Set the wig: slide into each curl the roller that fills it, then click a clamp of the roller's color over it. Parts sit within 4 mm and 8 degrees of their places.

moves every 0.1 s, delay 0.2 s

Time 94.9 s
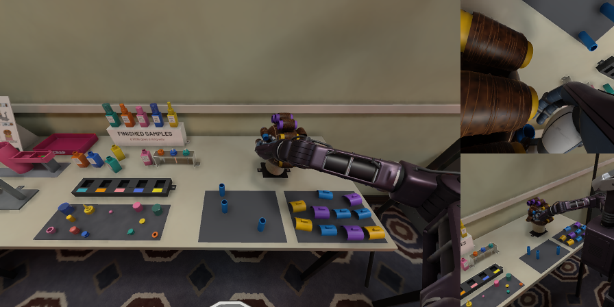C542 R533592370502506600435576497026t513520604i520558605m505559605r492536547l482534543e597562288 E500542

R482508489484508508500l500500502
R483507491484508508500r500500503l500500501
R483507492483508508500l501499503e486494513
R482507492483507508500
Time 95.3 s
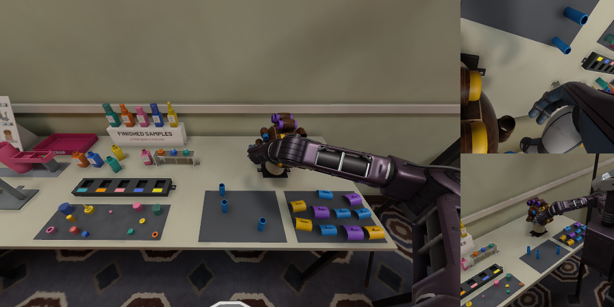C542 R527596365511529595426566489026t513520604i520559605m505559605r492534553l482534547e594561292 E500542

R481507492483507508500
R482507493483508508500
R482507493483508507500
R482507492484508507500
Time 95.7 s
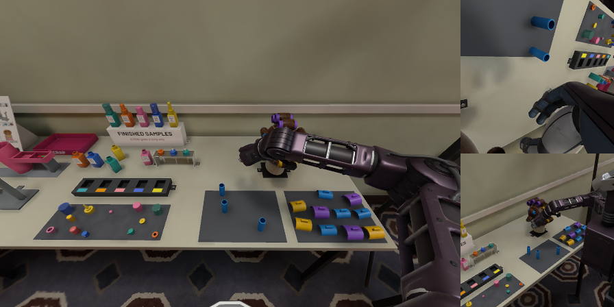C542 R519600361516555582416551482026t513520604i520559605m505559605r492534555l482533550e587560298 E500542

R482507492484508508500
R483507493484508508500
R482507493483507508500
R482508493483507508500
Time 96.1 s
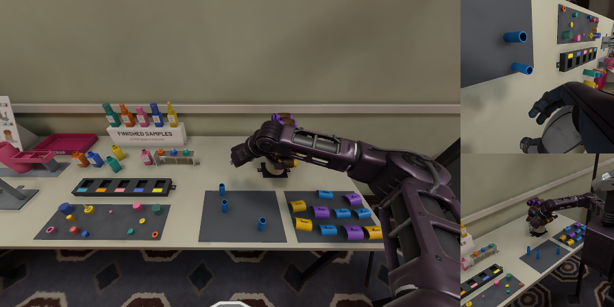C542 R513603358518572567410539482026t513520604i520559605m505559605r492534555l482533550e582560301 E500542

R483508493484508508500
R483508493484508507500
R483508493484508507500
R483509493483508508500
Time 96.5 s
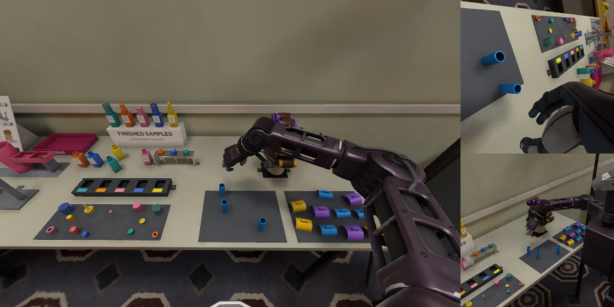C542 R506607355515588545404524485026t513520604i520559605m505559605r492534555l482533550e577563304 E500542

R483510493483508508500
R483510494484508508500
R484512494484507507500
R486515494485507507500e488512502
